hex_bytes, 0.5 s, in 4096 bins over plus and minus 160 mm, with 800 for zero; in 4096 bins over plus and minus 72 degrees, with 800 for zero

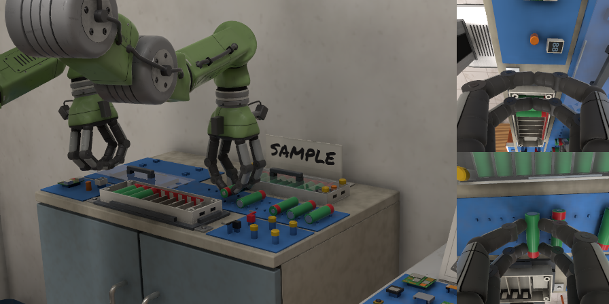R -2 396 1325, 0 100 0, 76 0 -65, 12, tips 18 -14 146, 18 14 146, -18 14 146, -18 -14 146. L -256 379 1392, 14 98 -12, 64 0 76, 0, tips 18 7 130, 18 -5 130, -18 -6 130, -18 6 130. Base. Camera 427, -1 24 97, 100 4 0

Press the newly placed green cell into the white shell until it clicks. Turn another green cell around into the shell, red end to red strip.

6D06E769580C7FFC16FFF80080080080080080080080080080080080083F7FD7F3800800800FFF80081A80D8007DA8138007D282080082E820800800800
